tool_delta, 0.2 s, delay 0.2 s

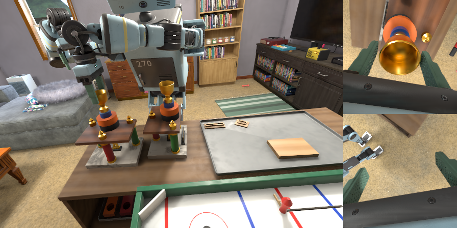R -455 161 804, 19 97 -17, -66 0 -75, 110. L -288 227 545, 0 100 0, 2 0 -100, 68. Base. Camera 1301, -5 52 85, 100 10 0

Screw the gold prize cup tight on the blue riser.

R500500499 L500500499500500401500 B500500500
